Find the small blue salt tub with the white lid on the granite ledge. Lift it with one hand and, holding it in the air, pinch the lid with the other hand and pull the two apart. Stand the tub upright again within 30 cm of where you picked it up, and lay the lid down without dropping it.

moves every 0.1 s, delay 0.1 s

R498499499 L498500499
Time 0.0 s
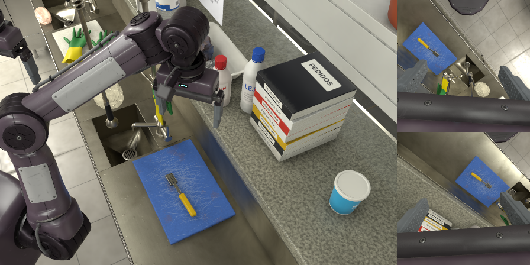C552 R488658385500600500406500533110e411639365 L387656416500600500406500533110e308638400

R500500499499499499500
R503503498498498499500
R508507497495495498500
R514511496492492496500
R518514495490490494500
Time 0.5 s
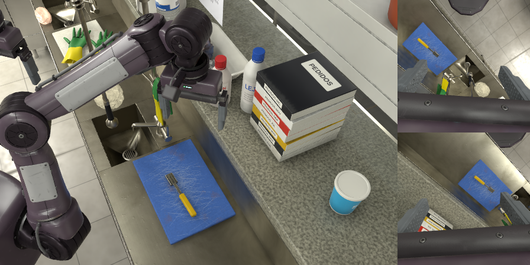C552 R493662384504600493403505526110e412639367 L387656416500600500406500533110e308638400

R521516494489488494500
R522516494488487494500
R523516494488487494500
R523516494488487494500
R523516494488487494500
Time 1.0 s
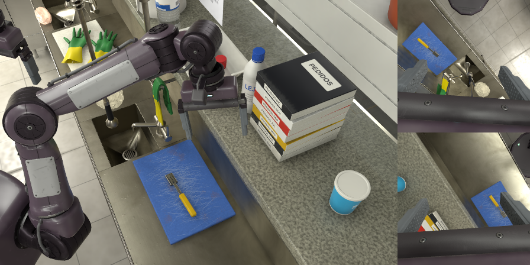C552 R507672381520594471402519496110e413641372 L387656416500600500406500533110e308638400

R522516495489487494500
R522516496489487493500 L498499499
R523516496489487493500
R523515496489487493500
R523515495489487493500
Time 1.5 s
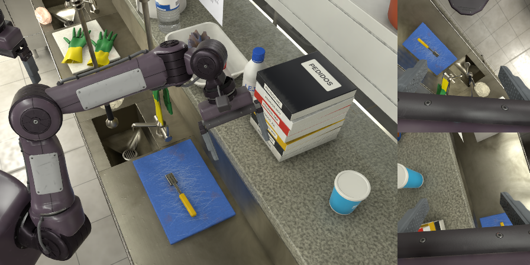C552 R520681379537584460408526470110e414643376 L387656416500600500406500533110e308638400

R523514496490486493500
R523514497490486493500
R522514497490486493500
R522514497490487493500
R522514497490487493500
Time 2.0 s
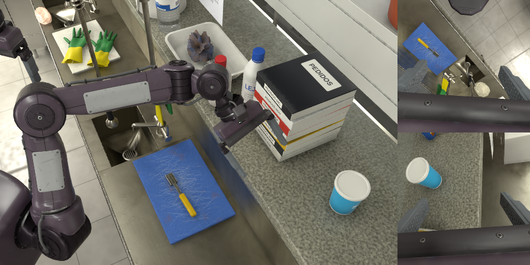C552 R533689377558570457423528442110e415644379 L387656416500600500406500533110e308638400

R522514497490486493500
R522514498490486493500
R522514498490486492500
R522514498490486492500
R521514499491486493500
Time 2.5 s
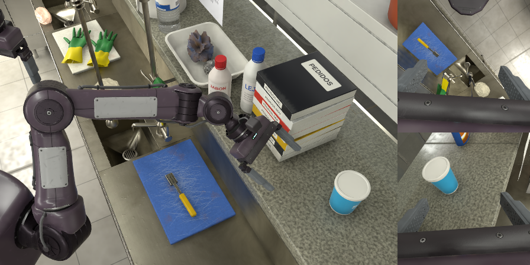C552 R547698376577553463445523419110e418647384 L387656416500600500406500533110e308638400

R521514499491486493500
R522513499490486492500
R521513499490486492500
R521514499491486493500
R521513500491486492500
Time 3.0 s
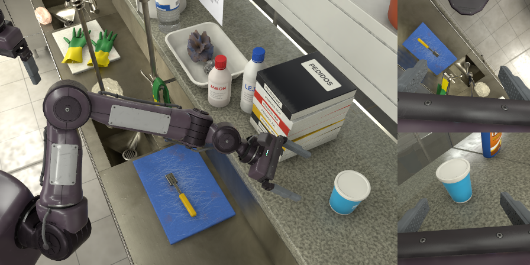C552 R560706376590536477471512405110e426651388 L387656416500600500406500533110e308638400

R519512500491487492500
R516511500492488493500e522510504
R512508499494491494500
R507505499496494496500
R503501500498496498500
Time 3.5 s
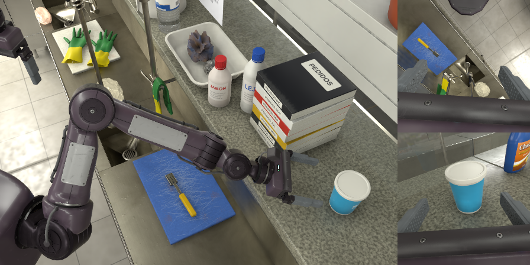C552 R569712376597523492492500400110e436656391 L387656416500600500406500533110e308638400

hold
hold
hold
hold
hold
hold
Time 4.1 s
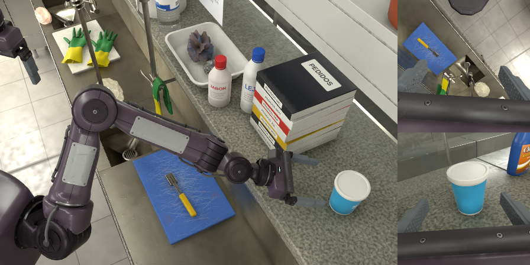C552 R569712377597523493493500400110e436656391 L387656416500600500406500533110e308638400

R497498498
hold
hold
hold
hold
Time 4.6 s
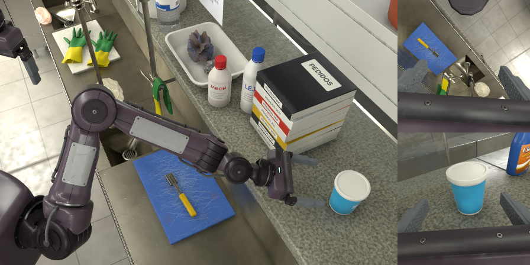C552 R569712376597523493493500400110e436656391 L387656416500600500406500533110e308638400

R504502497500500500492
R511507495
R521513493
R531518491
R535517491e537520495
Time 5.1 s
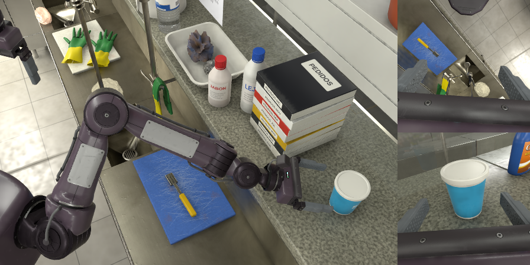C552 R580719373597523493492500400102e447661391 L387656416500600500406500533110e308638400

R532513493500500499492e532518493
R522507496
R512502498500500500494
R504498499
hold
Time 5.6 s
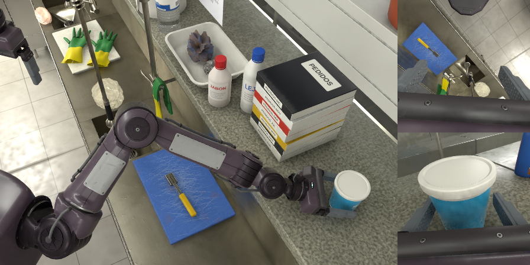C552 R590722372597523493492500400088e457667388 L387656416500600500406500533110e308638400

hold
R499500499500500500492
R499500499
R498499499500500500492
hold
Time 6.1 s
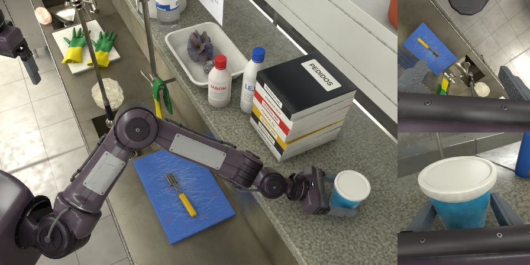C552 R590723372597523493492500400072e457667388 L387656416500600500406500533110e308638400

R498498499500500499492
hold
R498498499
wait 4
R497497499
hold
hold
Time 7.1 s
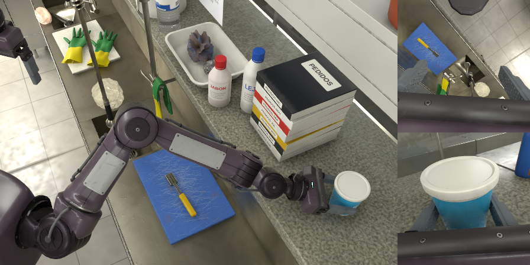C552 R590722372597522493492500400071e457667388 L387656416500600500406500533110e308638400

hold
R497491499 L500501499499498499500
R495486500500499500500 L504502499497496498500
R485482504500496500500 L510505500495494496500
R474481509500493499500 L515507501493491495500
R464485513500488499500e476481499 L518508502491488495500
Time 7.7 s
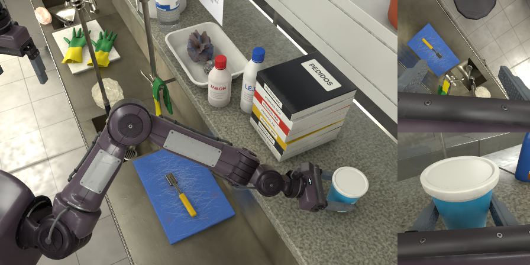C552 R585717374597523498498500400071e450662388 L392658417505600493403506524110e309639403

R457491515500484500500e475481496 L521509502490486494500
R454495516500483500500e475484497 L523510501490485494500
R453496517500483500500e476487499 L525510501491485495500
R452495519500483500500e477489499 L526509502491485495500
R452495521501483500500e478490498 L525510502491485495500
